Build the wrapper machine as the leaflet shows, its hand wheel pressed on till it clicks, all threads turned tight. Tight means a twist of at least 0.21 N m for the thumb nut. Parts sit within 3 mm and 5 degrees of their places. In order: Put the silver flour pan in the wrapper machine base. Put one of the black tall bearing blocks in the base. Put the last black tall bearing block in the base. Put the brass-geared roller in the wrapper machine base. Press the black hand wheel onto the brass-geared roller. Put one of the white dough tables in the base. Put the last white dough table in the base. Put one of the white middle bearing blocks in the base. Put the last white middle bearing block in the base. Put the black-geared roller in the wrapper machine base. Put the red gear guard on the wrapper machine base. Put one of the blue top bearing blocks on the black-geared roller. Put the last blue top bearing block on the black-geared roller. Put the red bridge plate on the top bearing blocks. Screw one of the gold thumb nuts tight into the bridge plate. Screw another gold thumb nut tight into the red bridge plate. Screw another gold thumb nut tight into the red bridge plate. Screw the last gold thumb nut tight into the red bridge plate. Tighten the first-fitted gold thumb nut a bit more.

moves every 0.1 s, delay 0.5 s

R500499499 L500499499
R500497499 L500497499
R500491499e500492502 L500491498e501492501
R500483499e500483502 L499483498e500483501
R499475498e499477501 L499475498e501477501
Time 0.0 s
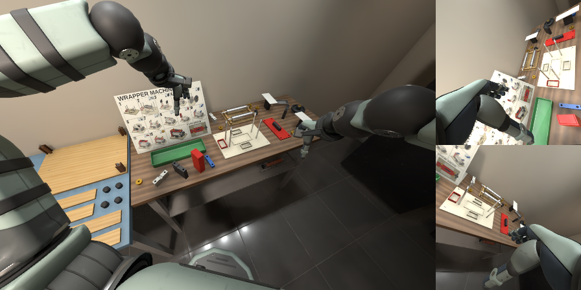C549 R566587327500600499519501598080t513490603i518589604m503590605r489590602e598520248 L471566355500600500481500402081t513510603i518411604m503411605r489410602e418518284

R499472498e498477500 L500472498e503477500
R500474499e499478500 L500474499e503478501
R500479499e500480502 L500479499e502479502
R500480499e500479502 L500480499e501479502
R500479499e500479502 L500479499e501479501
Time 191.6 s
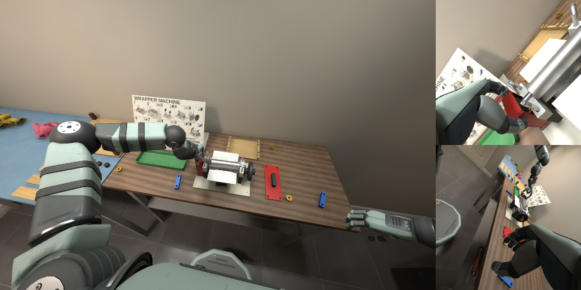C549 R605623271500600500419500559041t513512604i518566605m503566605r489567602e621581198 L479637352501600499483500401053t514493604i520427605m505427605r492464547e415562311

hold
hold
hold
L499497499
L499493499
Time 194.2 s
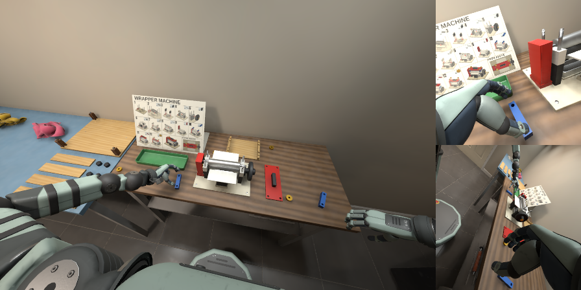C549 R605623272500600500419500559041t513512604i518566605m503566605r489567602e621581199 L449655338554584499497500400063t512499604i520423605m505423605r492466555e378578271

hold
hold
L501499499
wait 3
L500501500t500504500i500496500m500496500
L500502500t500507500i500493500m500493500
L500506499t500510499i500493500m500490500
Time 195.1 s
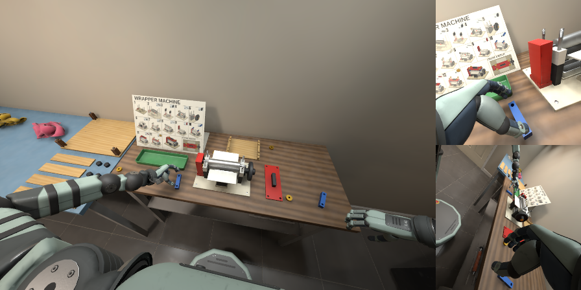C549 R605623272500600500419500559041t513512604i518566605m503566605r489567602e621581199 L449655338554584499497500400063t512499604i520423605m505423605r492466555e378578271

L500510499t501508499i500492499m500491500
L500513499
L500514499
L500515499t500501500
L500515499
L500510499
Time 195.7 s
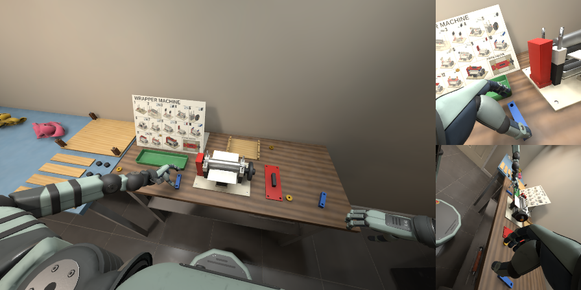C549 R605623272500600500419500559041t513512604i518566605m503566605r489567602e621581199 L450656338554584499497500400074t512504604i520417605m505418605r492466555e379579272

L499506499
hold
hold
hold
hold
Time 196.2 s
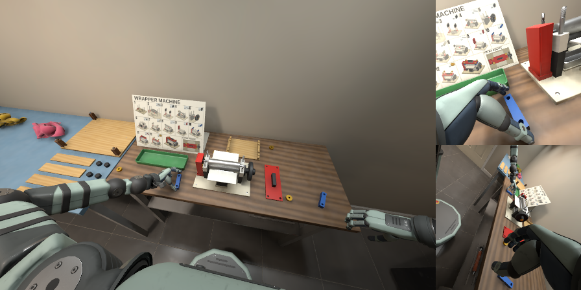C549 R605623272500600500419500559041t513512604i518566605m503566605r489567602e621581199 L450663338554584498497500400081t513511603i520411604m505411605r492466555e381581276

hold
L499500499
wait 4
L499500500
hold
L499500499
hold
hold
Lt500495501i500503501m499503500
Lt500493501i500505501m500505500
hold
Li500505500m500505500
